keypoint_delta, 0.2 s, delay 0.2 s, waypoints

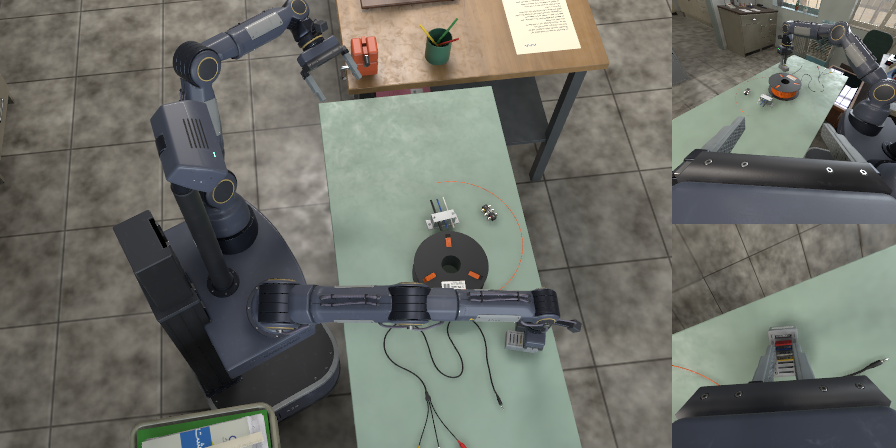R 446 1839 609, 6 100 -1, -16 0 -99, 24. L -34 1568 1216, 53 47 -71, -79 -5 -62, 110. Base. Camera 2687, -2 89 46, 100 3 0

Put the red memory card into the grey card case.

R500500500502500511498500488 L499500500501500501501500501 B501500501
